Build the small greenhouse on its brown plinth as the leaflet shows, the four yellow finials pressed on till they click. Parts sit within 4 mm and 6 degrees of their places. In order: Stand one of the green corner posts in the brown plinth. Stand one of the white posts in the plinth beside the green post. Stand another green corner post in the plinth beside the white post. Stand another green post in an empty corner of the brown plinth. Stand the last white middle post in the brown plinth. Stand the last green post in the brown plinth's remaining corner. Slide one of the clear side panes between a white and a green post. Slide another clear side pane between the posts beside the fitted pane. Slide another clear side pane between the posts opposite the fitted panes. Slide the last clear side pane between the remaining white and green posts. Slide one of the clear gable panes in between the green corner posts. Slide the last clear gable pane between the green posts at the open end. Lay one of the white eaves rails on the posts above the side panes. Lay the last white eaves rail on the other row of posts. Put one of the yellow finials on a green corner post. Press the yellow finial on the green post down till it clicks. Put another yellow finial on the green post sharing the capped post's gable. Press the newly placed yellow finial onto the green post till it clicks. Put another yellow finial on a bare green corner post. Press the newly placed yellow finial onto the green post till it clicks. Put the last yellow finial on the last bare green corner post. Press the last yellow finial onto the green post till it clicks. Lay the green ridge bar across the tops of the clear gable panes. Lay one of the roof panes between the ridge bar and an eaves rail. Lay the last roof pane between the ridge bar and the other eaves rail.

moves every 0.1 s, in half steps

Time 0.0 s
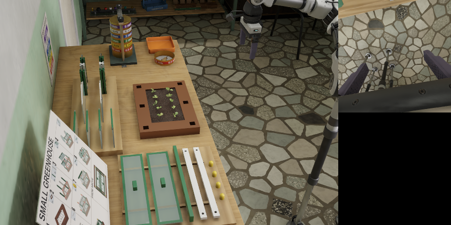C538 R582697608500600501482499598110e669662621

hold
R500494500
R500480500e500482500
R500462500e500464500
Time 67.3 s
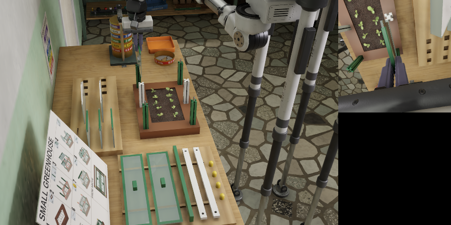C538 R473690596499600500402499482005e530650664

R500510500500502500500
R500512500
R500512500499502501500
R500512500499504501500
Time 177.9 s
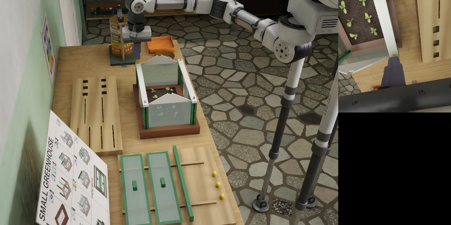C538 R471707610499600500401499485000e556663640

hold
R500502500
R500510500
R500518500
R500520500
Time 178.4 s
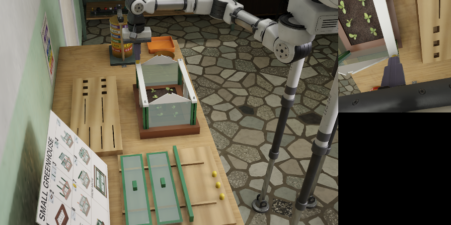C538 R471707610499600500401499485000e556663640

R500526500
hold
R499526501
hold
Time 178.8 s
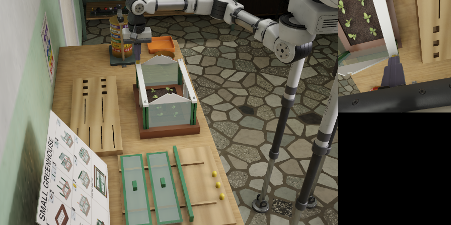C538 R471708610498600500401498485000e556664640

hold
R500522500
R500512500
R500500500500500500526
R500498500
hold
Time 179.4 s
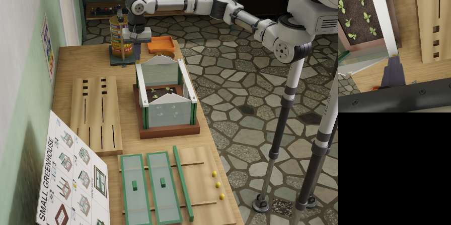C538 R471708610498600500401498485000e556664640

hold
hold
hold
hold
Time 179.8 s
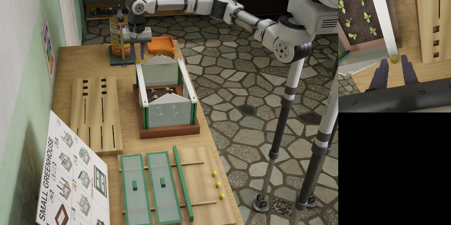C538 R471708610498600500401498485026e556664640

R500508500
R500518500e501500501
R500524500e503506503
R499520501e497506500
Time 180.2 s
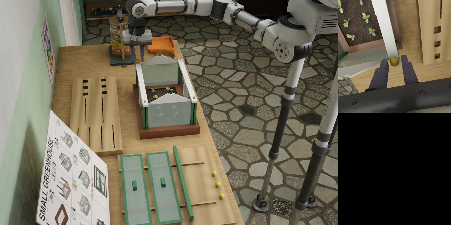C538 R471711610498600500401498485026e556664641

R500514500
hold
hold
R500498500500502500474
hold
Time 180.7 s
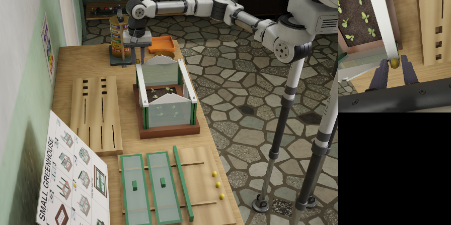C538 R471712610498600500401498485026e556665641

hold
hold
hold
R500498500500500503500
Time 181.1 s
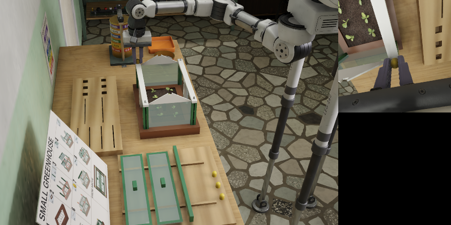C538 R471712610498600500401498485015e556665641

R500496500500500506500
hold
hold
hold
R499502501
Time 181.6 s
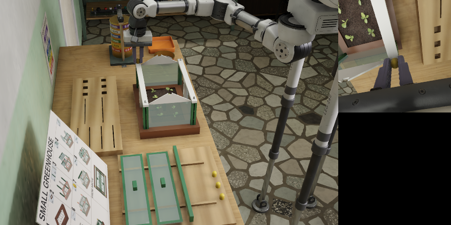C538 R471711610497600500401497486015e557665642

R499504501
hold
R499502499500500503513
hold
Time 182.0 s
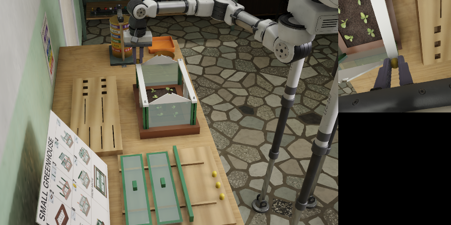C538 R471712610496600500401496485015e557665642

hold
hold
R501496501
R501476501
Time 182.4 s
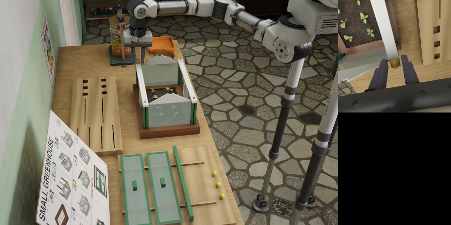C538 R471712610495600500401496485028e557665642

R503454497
R512440478
R526442452499500499504e502466496
R541462424499498496500e502472496
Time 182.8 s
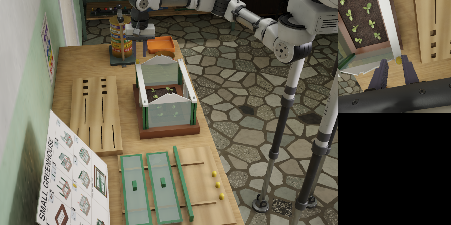C538 R474700604496600499401496485028e558660641

R553484407500500494500e499486496
R558500398500500494500e495496494
R558502398e489500491
R558502398e486498488
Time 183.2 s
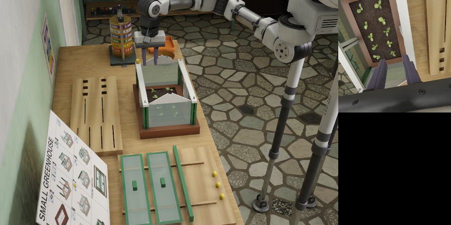C538 R484700586498600500401498485032e556658640

R558502398e484496485
R557502396e478494479
R557500396e474494475
R557500399e472490469
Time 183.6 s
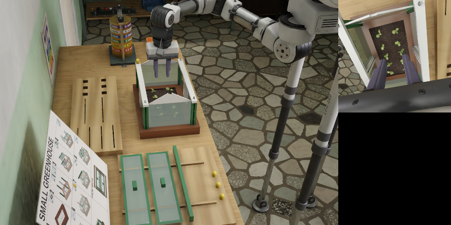C538 R498700563498600500401498485032e552657636

R557500399e468486462
R557502399e465490459
R558502398e461490452
R557502399e458488443
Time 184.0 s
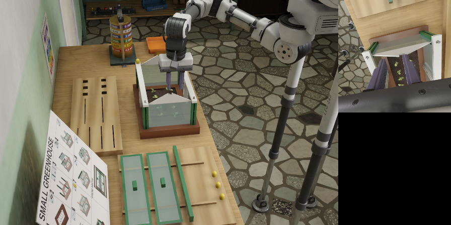C538 R509700543498600500401498485032e545655627

R558502398e459486437
R557502399e459486429
R557502399e459488423
R555500398e461484416
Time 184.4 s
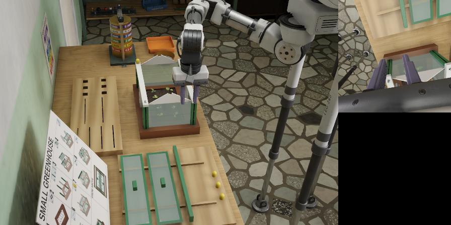C538 R521701522498600500401498485032e537652613

R557500396e464484411
R557502399500500500500e468484407
R557504399e473488403
R557512399e476496400
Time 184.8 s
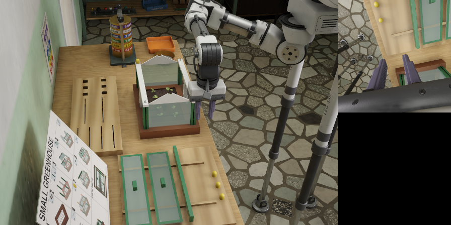C538 R533701501498600500401498485032e530648594

R555524403e480504402
R543552420e484516414
R534580439e486532434
R518602464e486548461
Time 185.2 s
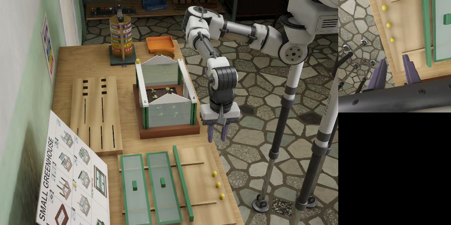C538 R541713486499600500401499485032e527651577

R509610483e488554478
R502612496e491554490
R501606501e493550493
R499586501
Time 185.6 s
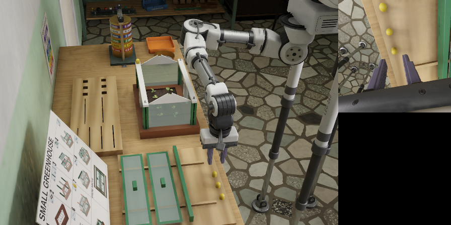C538 R542735485499600500401499485032e525662573

R499562501
R500532500
hold
R500500500
hold
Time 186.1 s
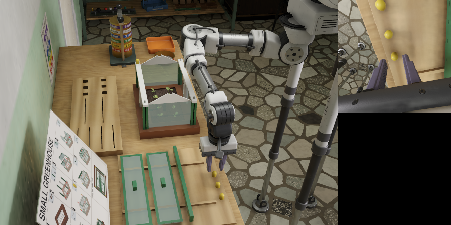C538 R542741485499600499401498485032e524666573

hold
R500516500
R500532500
R500540500
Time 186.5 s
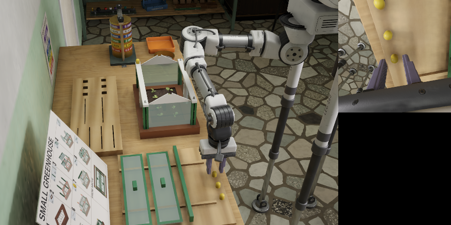C538 R541745485499600499401499485032e524668573

R500534500
R500520500
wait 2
R500500500500500500468
hold
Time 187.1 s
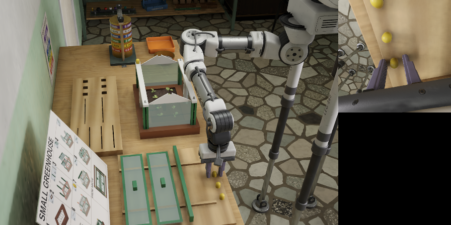C538 R541749485499600499401499485032e524671572

hold
hold
hold
hold
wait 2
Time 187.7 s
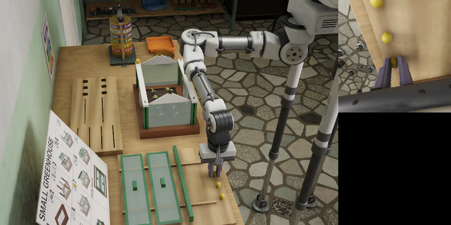C538 R541749485499600499401499485015e524671572

R500476500e501478499
R500450500
R500418500
R500400503
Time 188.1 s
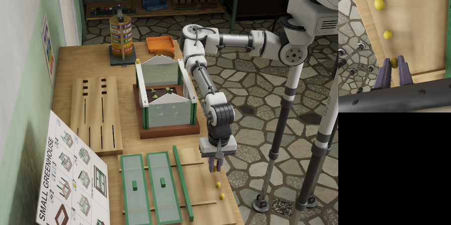C538 R541740485499600499401498485015e525666573

R498390513e506444521
R495392527e510438532
R491406552
R486428576
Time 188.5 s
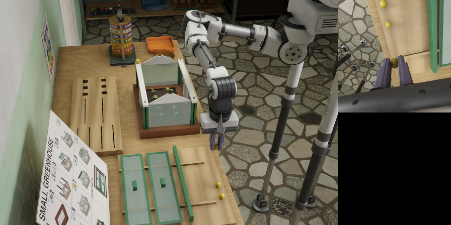C538 R541719490498600499401498485015e526654580

R480450597503496500500
R480468608503494500500e528486607
R478478612e537490610
R478480612e545492614
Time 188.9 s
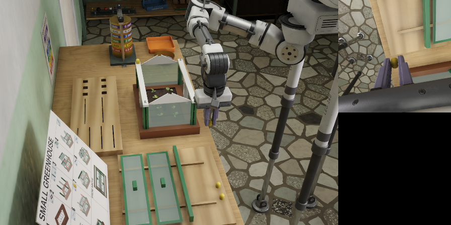C538 R537711511498600500402498482015e532651602

R477480611501500499500
R478480612
R478480612e564506602
R480480611e570506596
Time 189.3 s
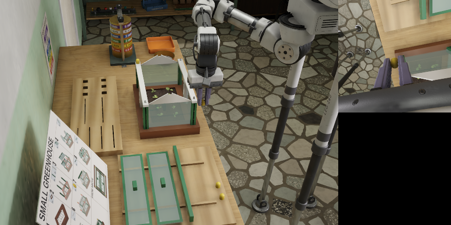C538 R532707534498600500402499482015e543652624

R480480611e573510588
R479480610e576514582
R477480611e579516577
R477482611500500500500e581514567
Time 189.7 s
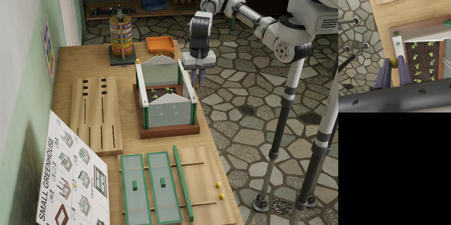C538 R528703556499600500402499482015e558655641

R478480612e581516561
R478480612e580508551
R477480611e585480542
R477482611e584472535
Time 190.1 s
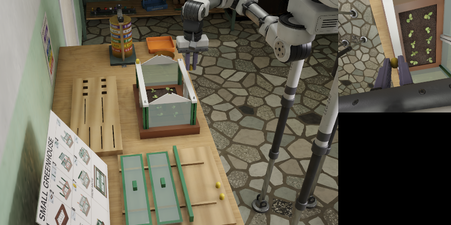C538 R523699579499600500402499482015e575656652

R477480611e572488528
R478480612e567488523
R478482612e563476515
R479486610e555482512
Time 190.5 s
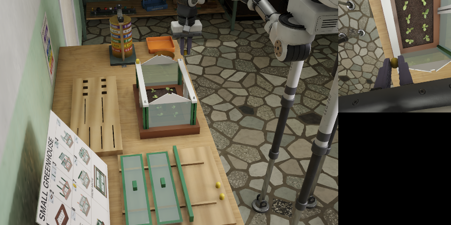C538 R518695602499600500402499482015e589652657

R482512593e539510513
R486542573e525528512
R490556542e515530511
R496550517
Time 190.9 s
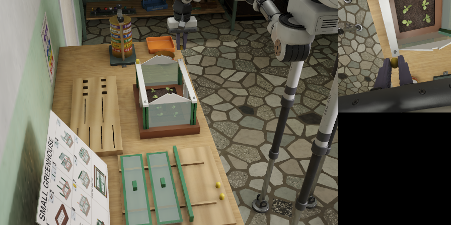C538 R515701617499600500402499482015e595656659

R500530500
hold
hold
hold
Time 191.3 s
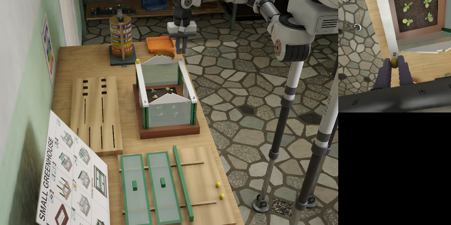C538 R515704617499600501402499482015e595658659

R499510499500502500500
R499520499500506500500
R500526500
R500522500
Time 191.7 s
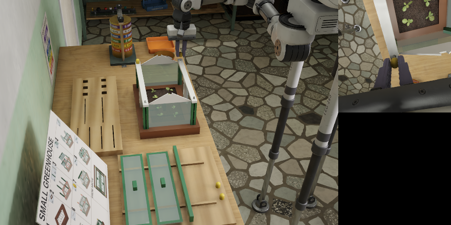C538 R515708617499600501401499485015e595659660

R500514500
hold
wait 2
R500502500
R500506500
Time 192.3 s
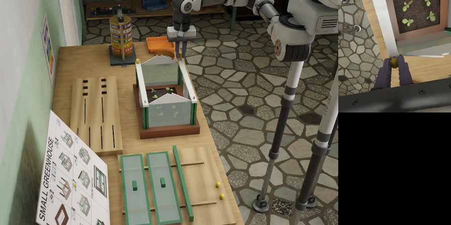C538 R515709617499600501401499485015e595661660

R500512500
R500514500
R500512500
R500508500
